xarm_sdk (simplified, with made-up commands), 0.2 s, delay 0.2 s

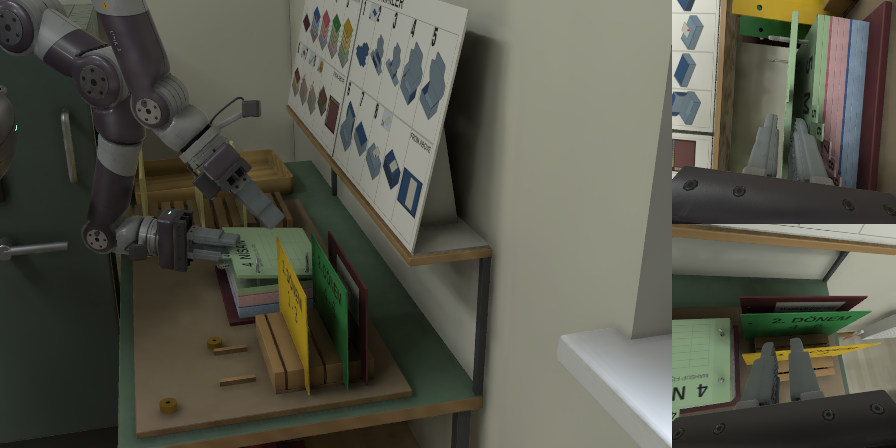R 522 -215 974, 62 -22 -75, 4 -95 31, 16. L 478 -33 856, 92 -37 -9, -5 10 -99, 17. Base. Camera 374 -1288 1391, 21 91 -37, 97 -23 -2
right.set_servo_cartesian([522.3, -215.1, 973.8, 157.6, -35.7, 16.1])
right.set_gripper_position(145)
left.set_servo_cartesian([478.0, -33.4, 855.7, -95.1, 4.3, -112.3])
left.set_gripper_position(150)
base.move(0.0, 0.0, 0.0)

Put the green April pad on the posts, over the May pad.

right.set_servo_cartesian([546.8, -233.5, 973.9, 168.0, -35.6, -20.7])
left.set_servo_cartesian([470.9, -18.2, 855.8, -95.0, 4.3, -112.2])
left.set_gripper_position(149)
base.move(-0.2, 0.0, 0.0)
